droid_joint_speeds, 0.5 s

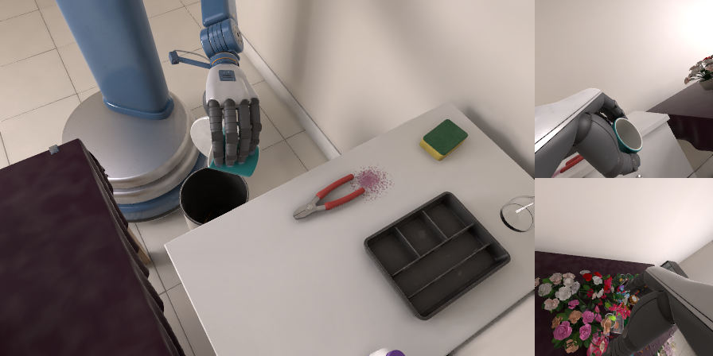R joints 100 15 -98 84 -115 74 -105, 844 71 1156, 0 0 -100, 100 0 0, 136, tips 21 -15 175, 30 148 177, 6 149 178, -18 150 173, -40 147 146. L joints -51 7 32 125 6 -1 32, 373 571 854, 68 17 -71, -62 -38 -69, 69, tips 21 -18 176, 29 -107 178, 6 -109 178, -18 -109 172, -39 -105 155. Torso joints 451. Camera 809 774 1547, -50 -11 -86, -25 97 2

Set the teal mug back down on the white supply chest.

[0.00, 0.00, 0.00, 0.00, 0.00, 0.00, 0.00, 0.00, 0.000, 0.000, 0.000, 0.000, 0.000, 0.000, 0.000, 0.000, 0.000, 0.000, 0.000, 0.000, 0.000, 0.000, 0.000, 0.15, 0.06, 0.11, 0.01, 0.39, -0.11, 0.37, 0.60, 0.000, 0.000, 0.000, 0.000, 0.000, 0.000, 0.000, 0.000, 0.000, 0.000, 0.000, 0.000, 0.000, 0.000, 0.000, 0.000]
